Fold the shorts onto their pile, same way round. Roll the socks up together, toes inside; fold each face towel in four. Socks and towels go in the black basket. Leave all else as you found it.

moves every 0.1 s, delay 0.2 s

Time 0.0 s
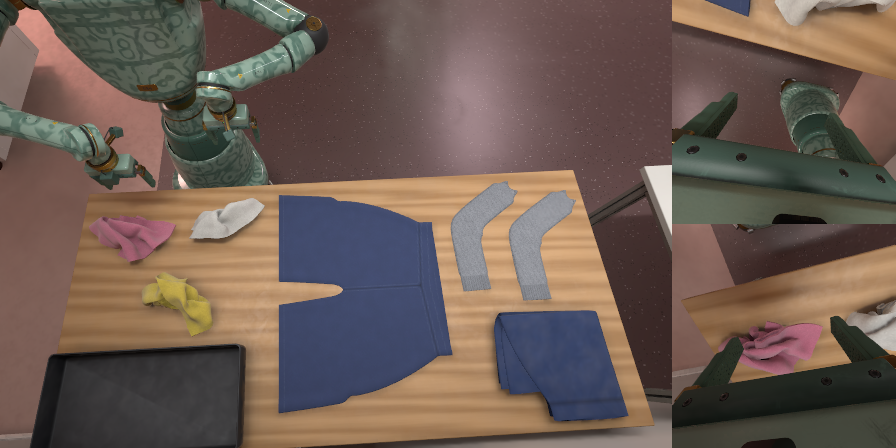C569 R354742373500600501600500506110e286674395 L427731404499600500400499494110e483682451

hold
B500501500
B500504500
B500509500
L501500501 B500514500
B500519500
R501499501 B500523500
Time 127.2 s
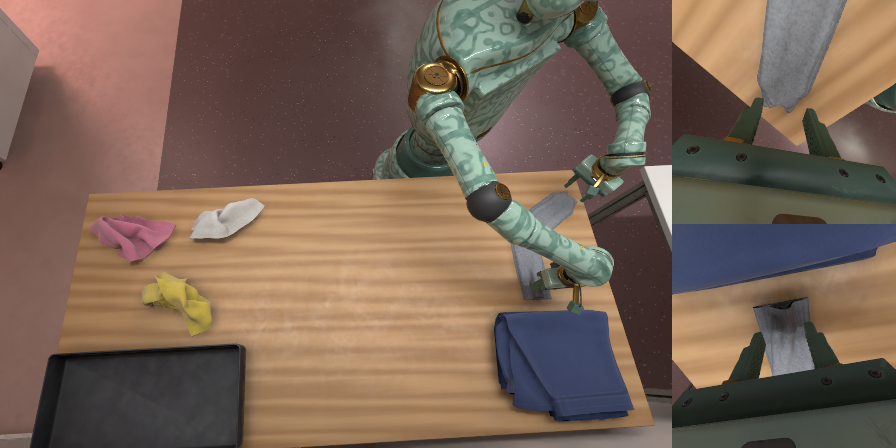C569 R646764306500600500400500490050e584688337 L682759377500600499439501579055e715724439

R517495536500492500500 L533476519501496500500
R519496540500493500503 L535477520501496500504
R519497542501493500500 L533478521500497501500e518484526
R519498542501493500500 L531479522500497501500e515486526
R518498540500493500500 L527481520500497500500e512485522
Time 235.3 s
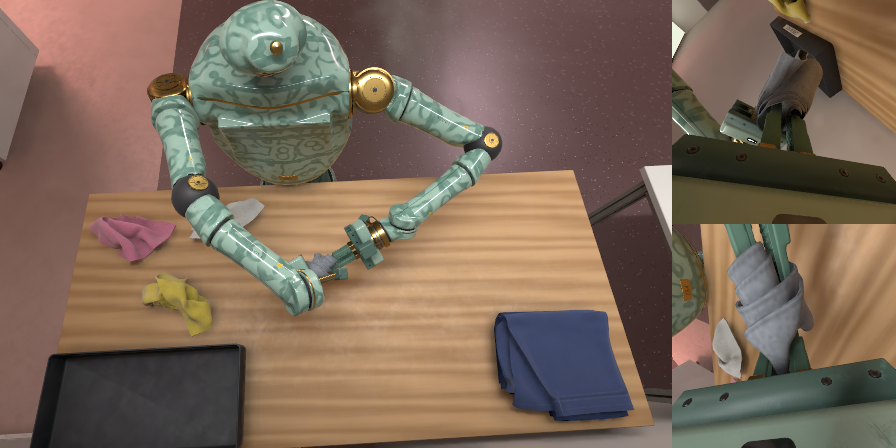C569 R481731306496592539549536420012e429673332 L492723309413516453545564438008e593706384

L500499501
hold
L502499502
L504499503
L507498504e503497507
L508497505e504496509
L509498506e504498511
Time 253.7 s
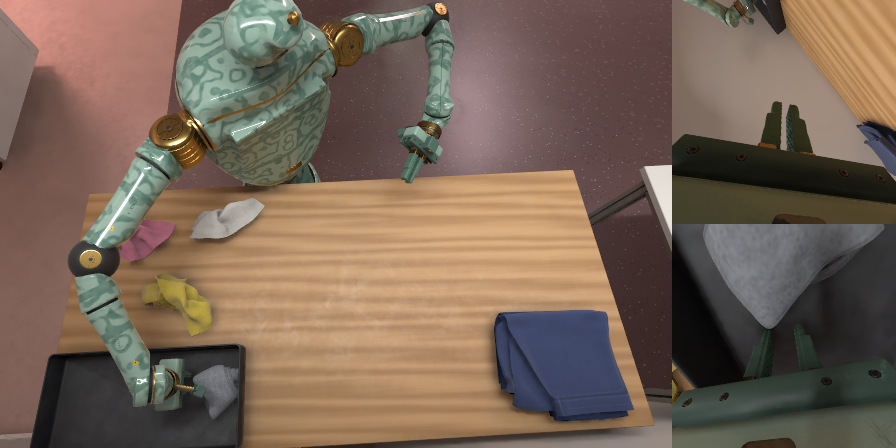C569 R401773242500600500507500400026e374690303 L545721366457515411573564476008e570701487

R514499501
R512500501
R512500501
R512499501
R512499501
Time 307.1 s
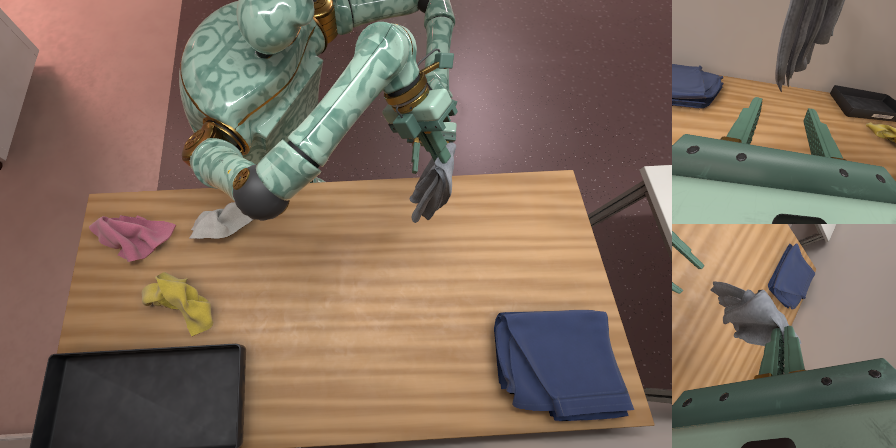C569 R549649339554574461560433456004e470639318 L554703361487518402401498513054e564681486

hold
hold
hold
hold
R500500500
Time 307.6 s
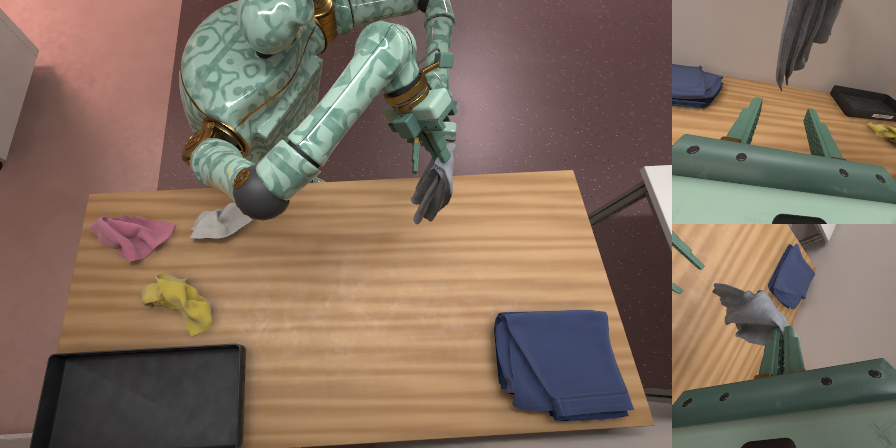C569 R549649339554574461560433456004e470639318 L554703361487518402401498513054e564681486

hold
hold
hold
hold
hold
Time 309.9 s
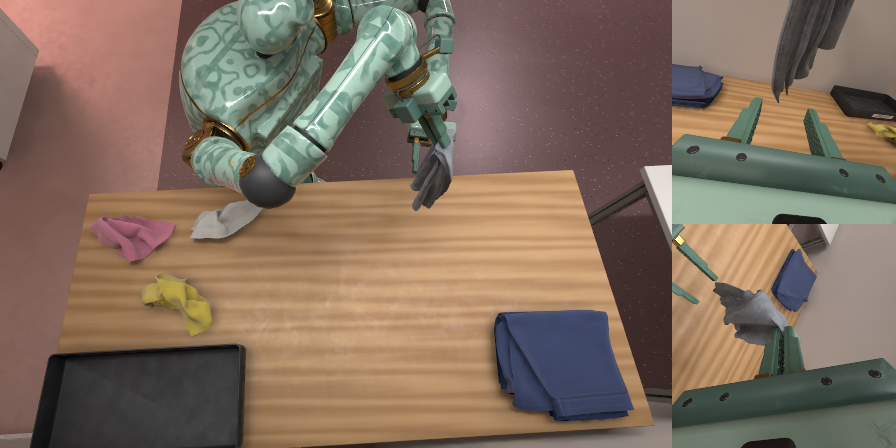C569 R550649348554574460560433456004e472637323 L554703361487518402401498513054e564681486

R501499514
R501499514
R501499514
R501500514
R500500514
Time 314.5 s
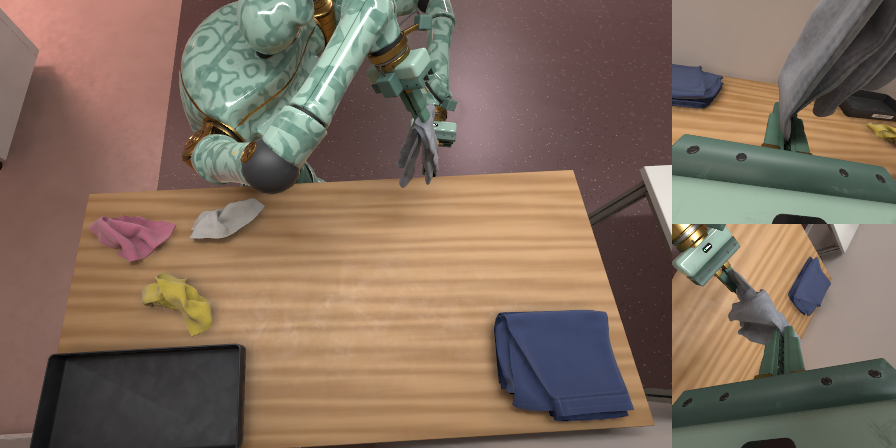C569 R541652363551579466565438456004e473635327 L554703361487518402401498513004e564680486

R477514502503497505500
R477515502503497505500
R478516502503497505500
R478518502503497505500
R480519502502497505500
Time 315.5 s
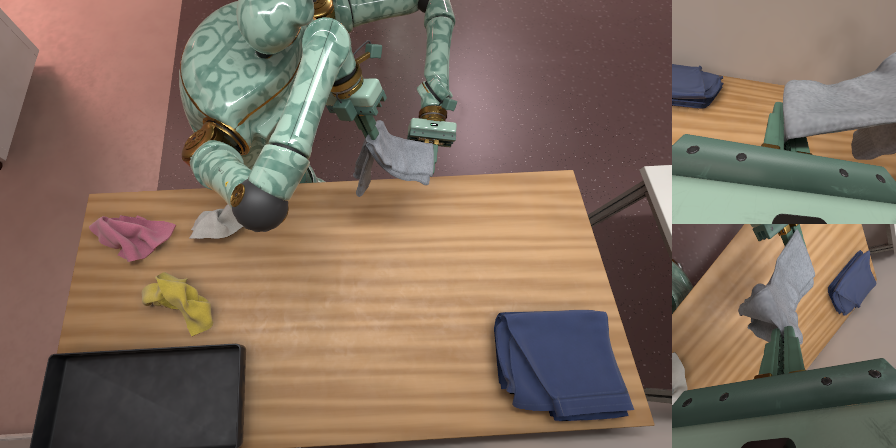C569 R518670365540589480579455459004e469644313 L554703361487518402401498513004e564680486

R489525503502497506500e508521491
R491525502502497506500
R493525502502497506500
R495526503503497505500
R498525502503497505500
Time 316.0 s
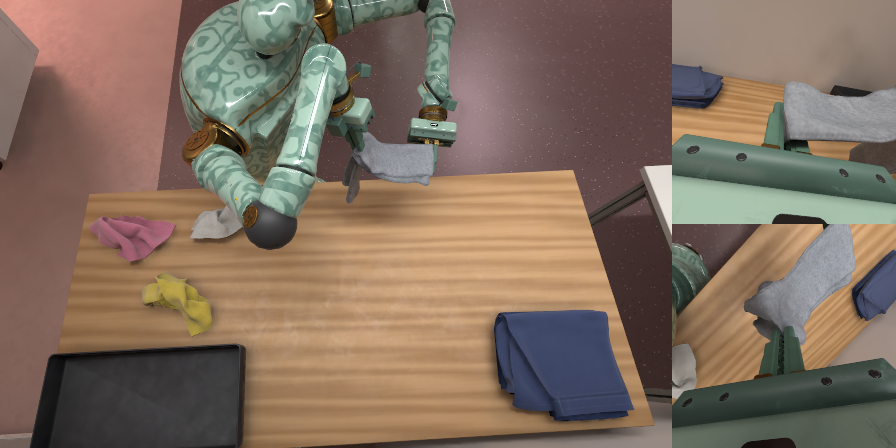C569 R513681366532593485585464461004e472653309 L554703361487518402401498513004e564680486

R499525502502497505500
R501525502502498505500
R502524502502498504500
R502520501501498503500
R502514501501498502500
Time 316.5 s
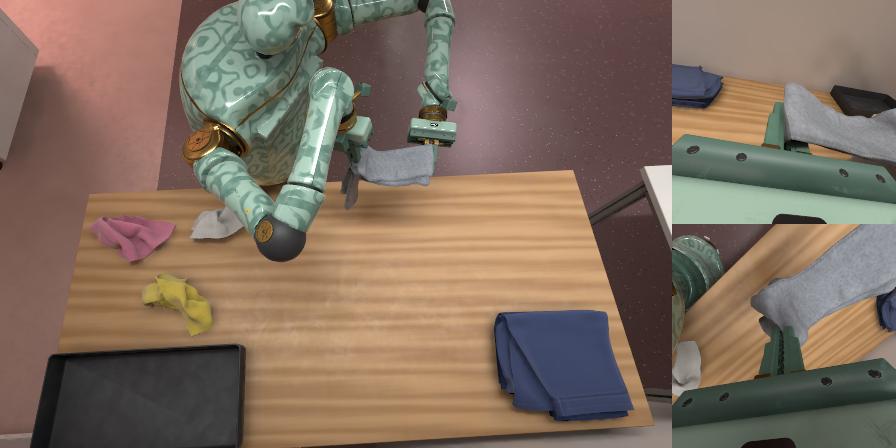C569 R511697367523597491590475464004e475663306 L554703361487518402401498513004e564680486

R501507501
R500502500500500501500
hold
hold
hold
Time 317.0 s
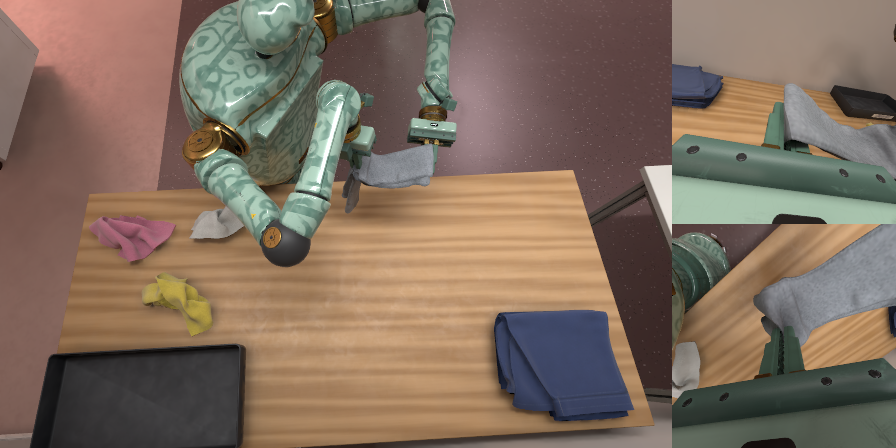C569 R512703367520598493592479466003e476668306 L554703361487518402401498513004e564681486

hold
hold
hold
hold
hold
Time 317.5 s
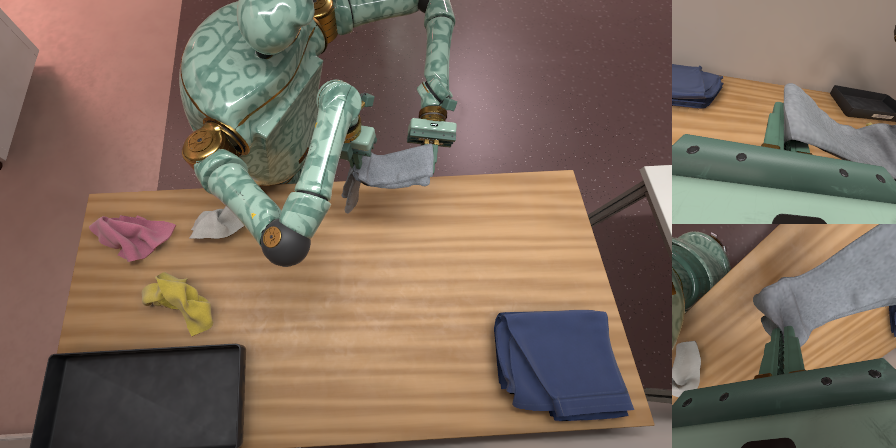C569 R512703367520598493592479466003e476668306 L554703361487518402401498513004e564681486

R500498501 L500499500501499507500
L500499500502497516500
R500497500 L499500501503495526500
R500497500 L499500501504494533500
R501497500 L499499500504494536500
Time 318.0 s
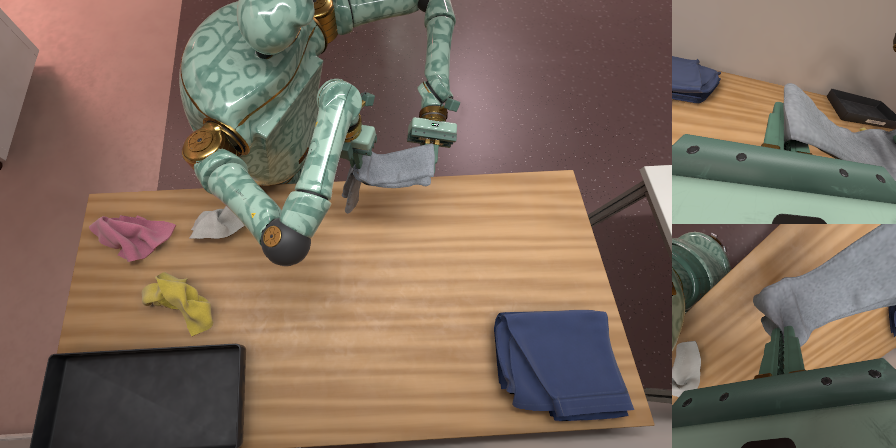C569 R512703368520598493592479466003e477667306 L555703360487518402401487511004e564680486

R501498500 L499499500504494536500
R501498500 L500500500504494536500
R501497500 L500499500505493536500
R501497500 L500499500505493536500
R501497499 L499500501505493536500e501514503
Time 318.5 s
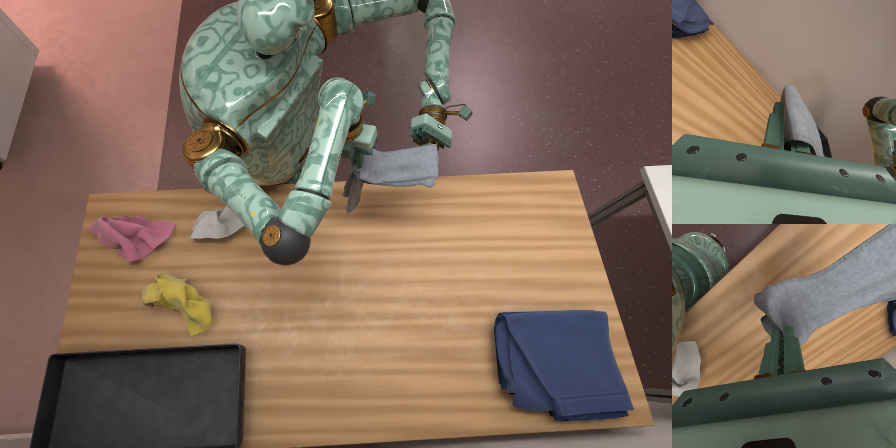C569 R513702367520598493592479466003e476667306 L554703361487517402429429497004e564680486

R501497499 L499500501504494536500e500523503
R501497500 L499500500504494536500e500525502
R502497500 L500500500504494536500
R504497499 L500500500504493536500
R506497499 L500499500504493536500
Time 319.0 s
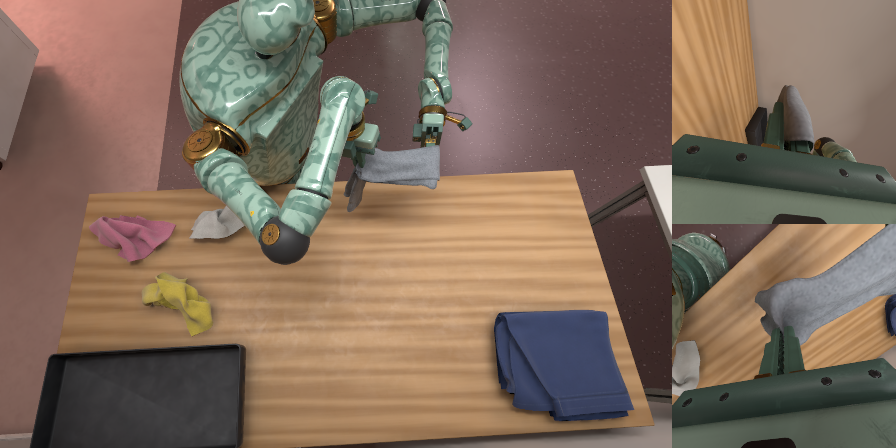C569 R514700367520598493592479466004e476666306 L554703361487518402489402483004e564689487

R506497499 L499499500505493537500
R505497499 L499499501505494537500
R505498499 L499500501504494536500
R505498500 L500500500504493536500
R506497500 L500500500505493536500
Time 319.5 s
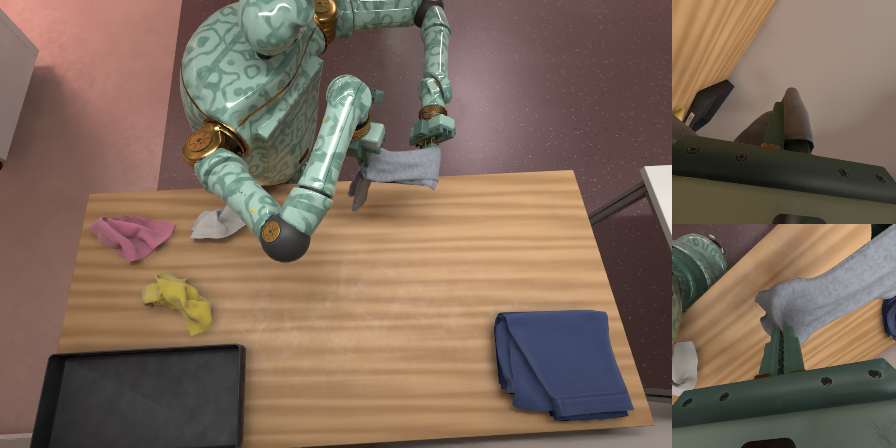C569 R517699366520598493592479466004e477665307 L554703361487518403555420478004e563694487

R506498499 L500499500505493536500
R506499499 L500499500504493537500
R505500499 L499500500504493537500
R505500499 L500500500504494536500e499505500
R506499500 L500499500505494536500
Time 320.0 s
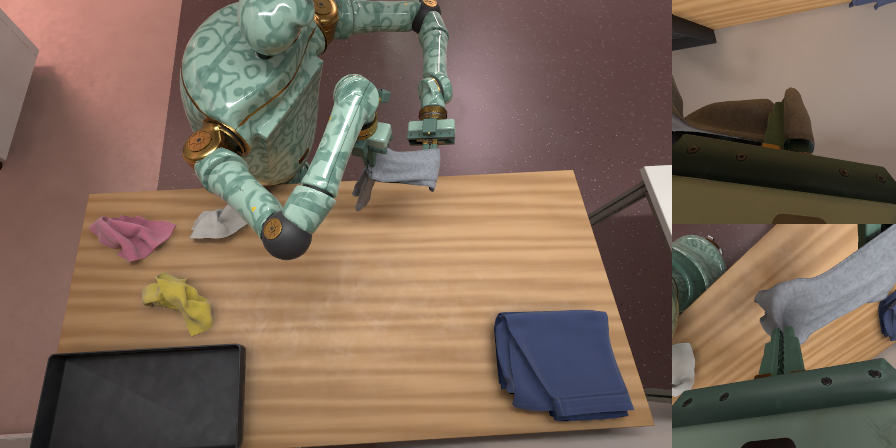C569 R521698366520598493592479466004e477664308 L554703361487518402595474483004e563699487

R506499500 L500499501505493537500
R506500500 L499500501505493537500
R505500500 L499500500504493536500
R505499499 L499500500505493536500
R506499499e503503501 L500499500505493537500
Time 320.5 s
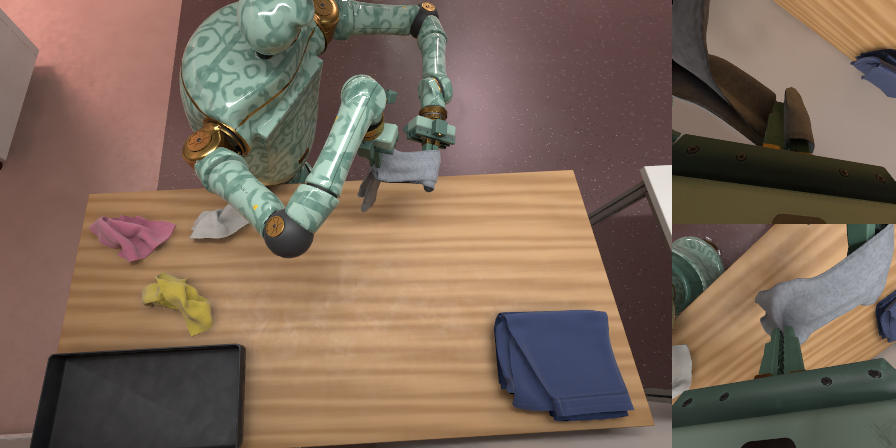C569 R524698366520598493592479466004e478664309 L554703361487518402591541495004e562703487

R506500500 L500499500504493537500
R506500500 L500500500504494536500
R506499499 L499499500505494536500
R505499499 L499500501505493537500
R505500500 L499500500505493537500e497506499
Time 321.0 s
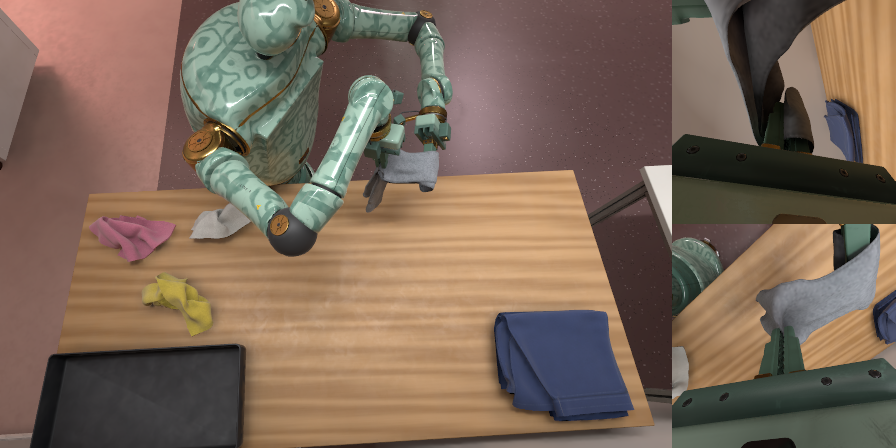C569 R528699365520598493592479466004e480664310 L555703361487517402545589509004e561708486

R505500500 L500499500504493536500
R505500500 L500499500505493536500
R506500499 L499500500505493537500
R506499499 L499500500505493537500
R505499500 L499499500504494536500e498508498
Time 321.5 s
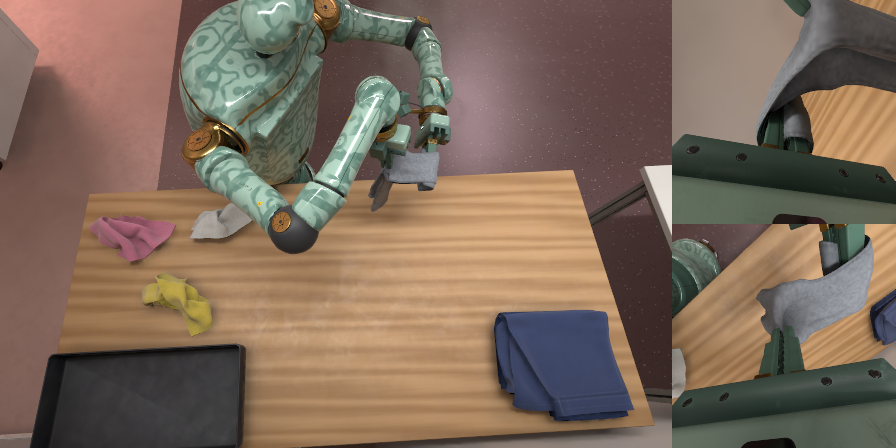C569 R531699365520598493592479466004e481664311 L554703361487518402479596520004e560712485

R505500500 L499499500504494537500
R506500499 L500499500505493537500
R506499499 L500500500505493537500
R505499500 L500499501504493535500
R504499500 L499500501504495529500
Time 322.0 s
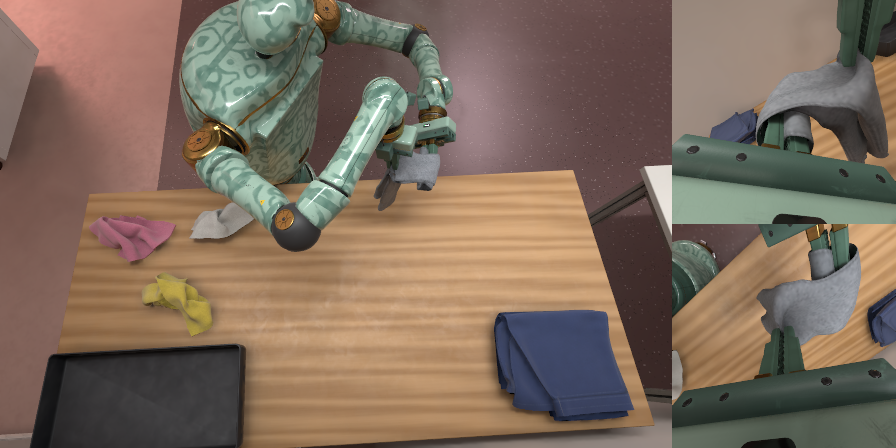C569 R534699364520598493592479466004e482664312 L554703361487518402421558521004e558717483

R503500500 L499500500503496521500
L500499500501498512500
L500499500
hold
hold
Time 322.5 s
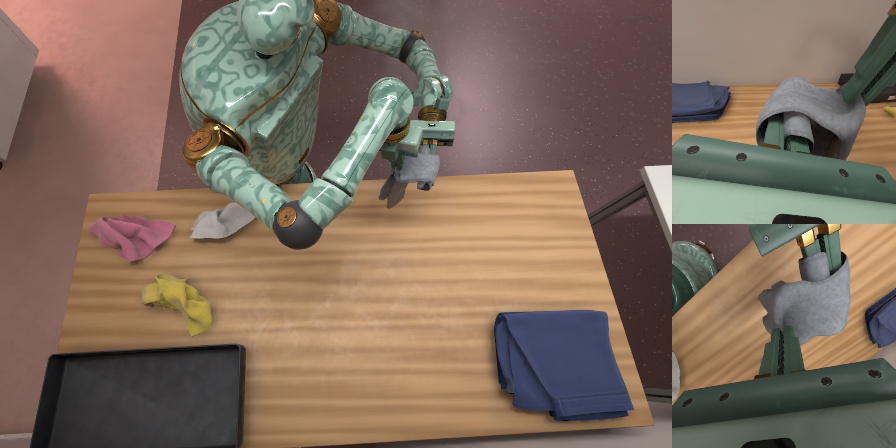C569 R537699364520598493592479466004e483664313 L554703361487517402403516516004e557721481

hold
hold
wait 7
R499500500500500500510
R499501500500500500517
R500501501
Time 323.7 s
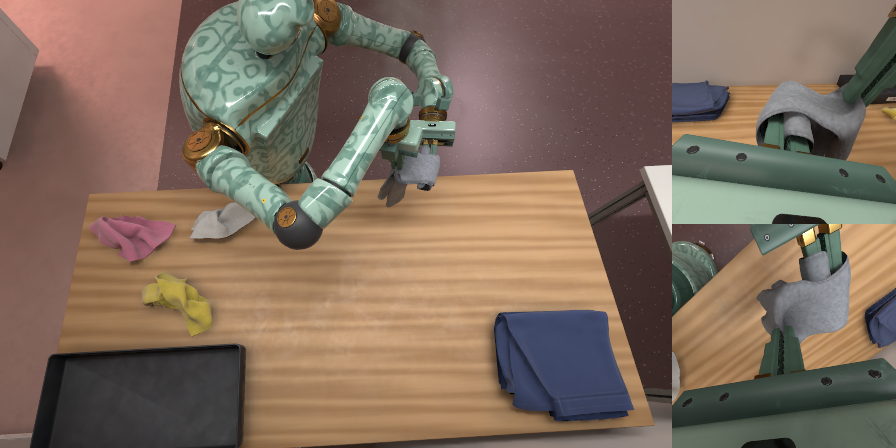C569 R537699364520598493592479466004e482664313 L554703361487517402403516516004e557721481

R501499500500500500511
R502494499
R502487497500500500510
R502478495500499501500
R502472492500498501507
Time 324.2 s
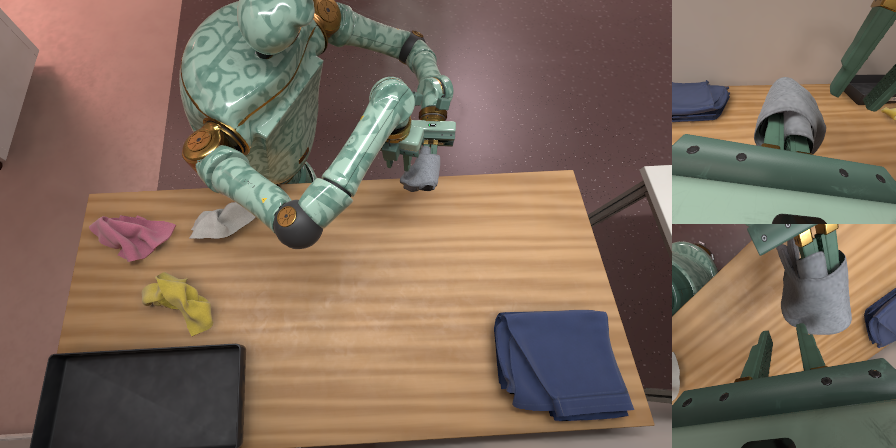C569 R537697364520598493592479466041e482663313 L555703361487517402403516516004e557721481

R503473489501496503500
R504478487502493506508
R506482483502491507500
R507484481501491507504
R506487484501493505500
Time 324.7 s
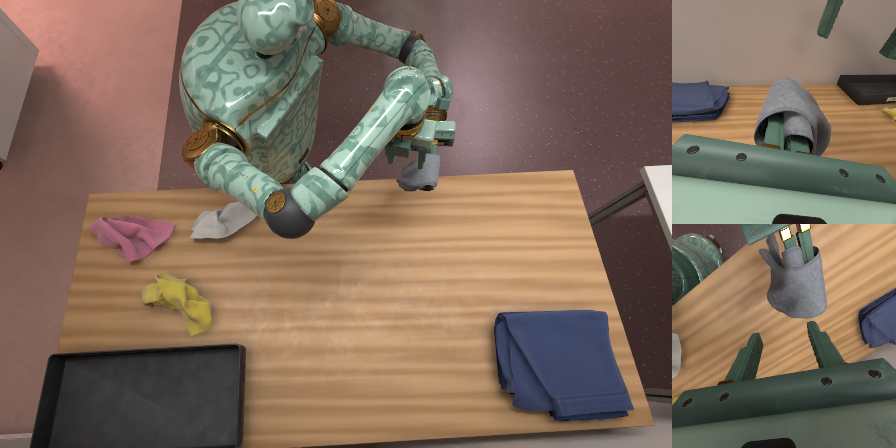C569 R539685358514599497595486473057e480655315 L554703361487517402403516516004e557721481

R504491488501495503500
R502496493
hold
hold
hold
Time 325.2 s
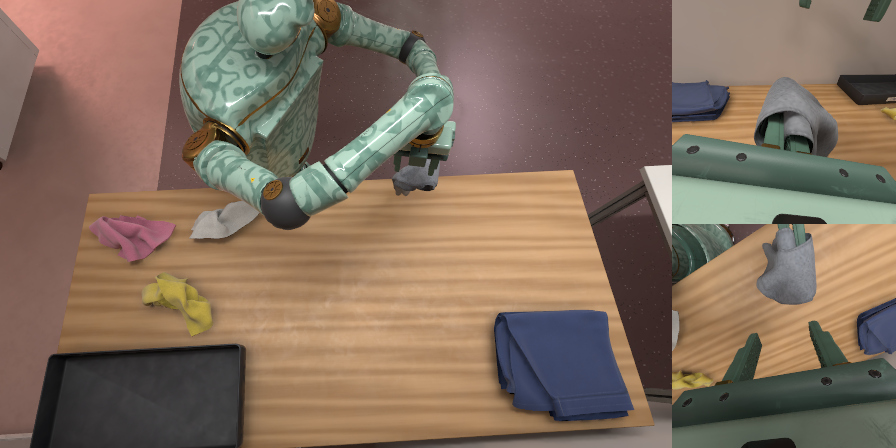C569 R542680351507600500598493482061e479650318 L555703361487517402403516516004e557721481

hold
hold
hold
hold
hold
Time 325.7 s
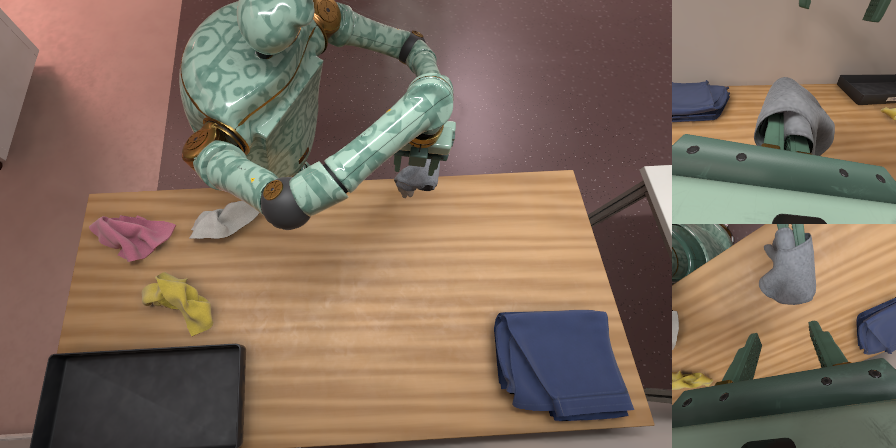C569 R542680352507600499598493482061e479650318 L555703361487517402403516516004e557721481

hold
hold
hold
hold
hold
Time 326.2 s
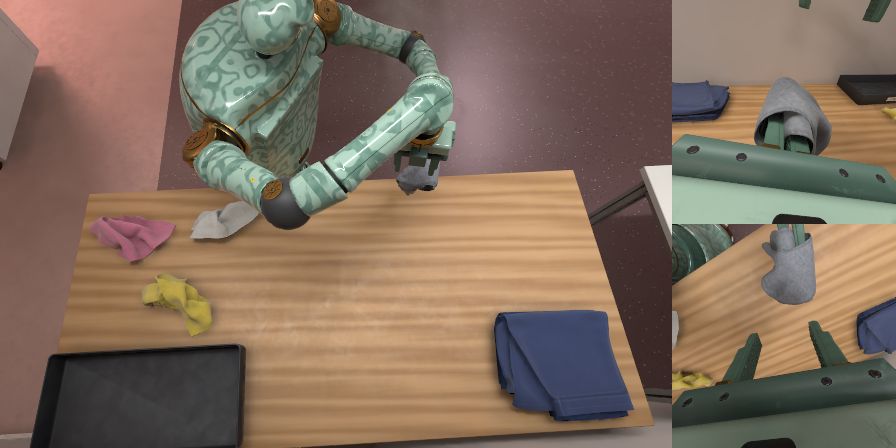C569 R542680352507600499598493482061e479650318 L555703361487517402403516516004e557721481

hold
hold
hold
hold
hold
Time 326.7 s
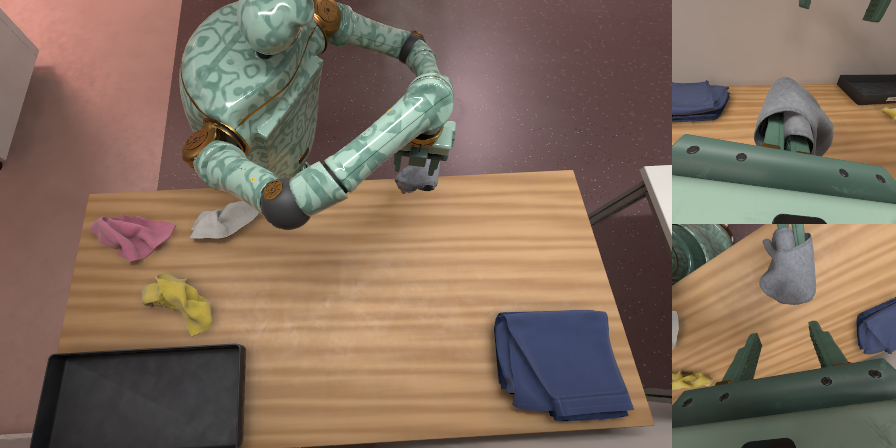C569 R542680352507600499598493482061e479650318 L555703361487517402403516516004e557721481

hold
hold
hold
hold
hold
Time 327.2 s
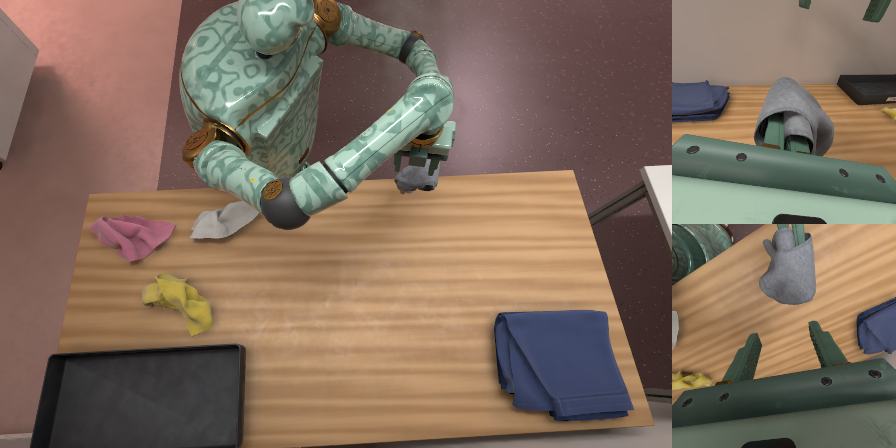C569 R542680352507600499598493482061e479650318 L555703361487517402403516516004e557721481

hold
hold
hold
hold
hold
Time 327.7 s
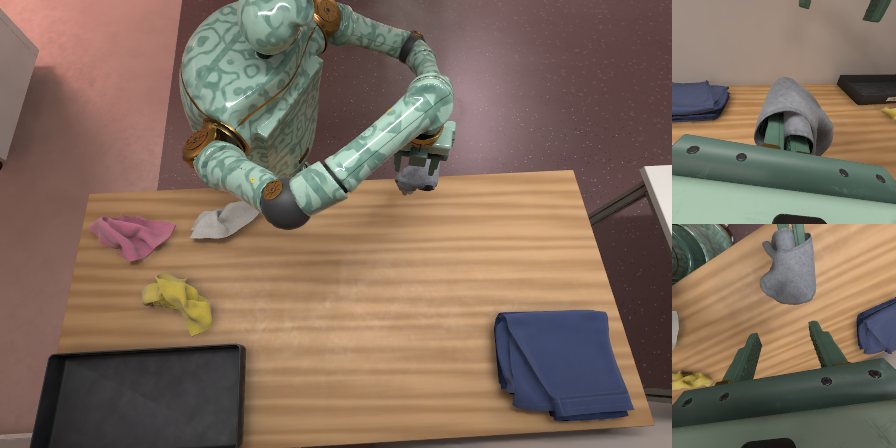C569 R542680352507600499598493482061e479650318 L555703361487517402403516516004e557721481

hold
hold
hold
hold
L498499500e502496501
L494498499501501501500e503493500
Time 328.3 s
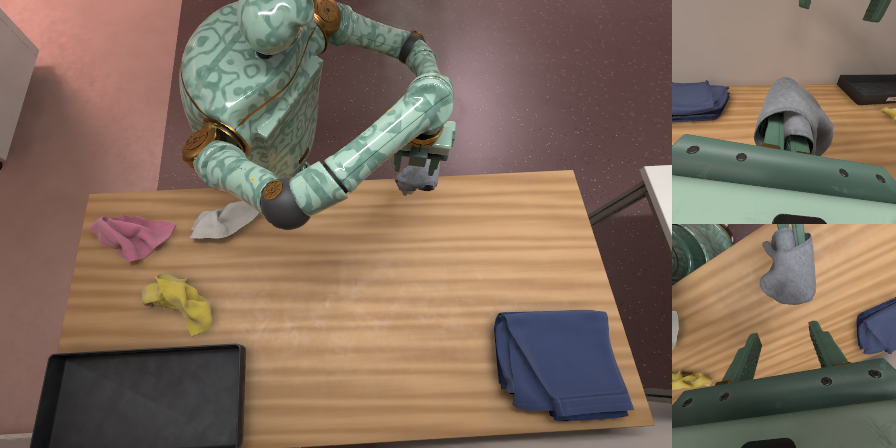C569 R542680352507600499598493482061e479650318 L555703361487517402403516516004e557721481

L488497497502504502500e505490497
L480496494502507503500e507485494
L474495492503509504500e509480493
L469494493504510505500e511474491
L466495494506511506500e512468491
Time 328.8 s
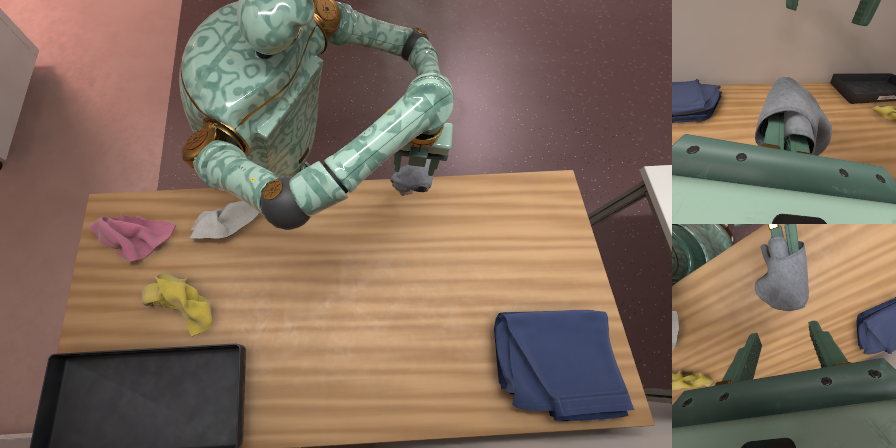C569 R542680352507600499598493482061e479650318 L550702359481519404403513521004e559717480

L465497495507511507500e511463490
L468499496508509508500e509457491
L473501497508506508500e507454492
L480503498509504508500e505451492
L489506499510500509500e501450493
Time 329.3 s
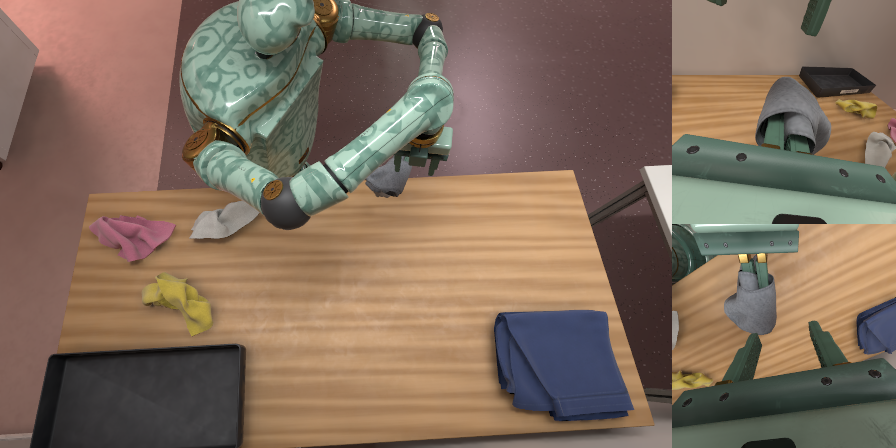C569 R542680351507600499598493482061e479650318 L533701356462526411408499539004e564700476

L500507500510495509500e498452497
L509508501510491509500e495455498
L518509503509488509500e493459500
L526508504508485508500e493466503
Re501501500 L532508506507483508500e493473505
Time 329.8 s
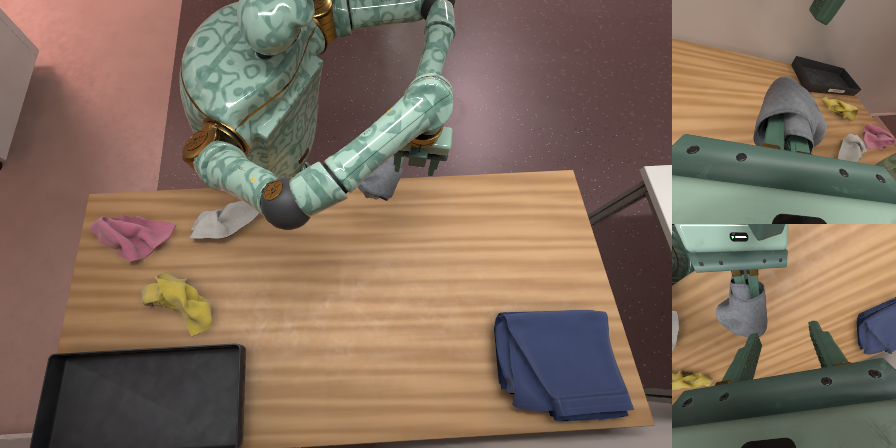C569 R542680352507600499598493482061e479650318 L529705355460534415408477533004e565674473

L535506507506483508500e493478506
L534504508505484507500e493480508
L530503509503485506500
L524502508502488504500
L516500506502492503500
